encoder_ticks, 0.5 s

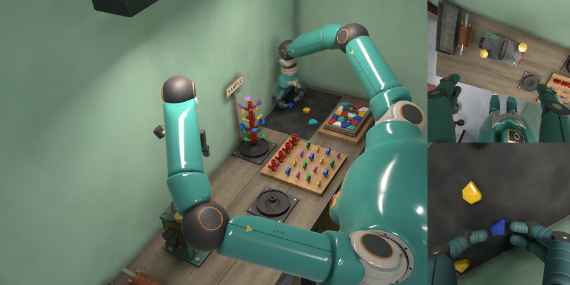R joints -40 129 16 63 -35 60 110, 437 -640 15, 0 0 -100, 73 68 0, 33, tips 0 -26 129, 12 25 131, -12 25 131. L joints 131 49 -62 79 -72 114 -23, 501 79 308, 0 0 -100, 0 -100 0, 126, tips 0 75 145, 12 -74 147, -12 -74 147. Torso joints 399. Base. Camera 78 821 1080, 34 -70 -63, -93 -34 -13
1596,3513,2225,2763,1646,2729,3301,33,0,-26,129,12,25,131,-12,25,131,3538,2601,1341,2952,1233,3346,1784,126,0,75,145,12,-74,147,-12,-74,147,399,0,0,2048

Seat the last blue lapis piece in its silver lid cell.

1576,3517,2232,2763,1655,2715,3294,25,0,-21,129,12,20,130,-12,20,130,3537,2601,1341,2951,1233,3346,1784,126,0,75,145,12,-74,147,-12,-74,147,399,0,0,2048
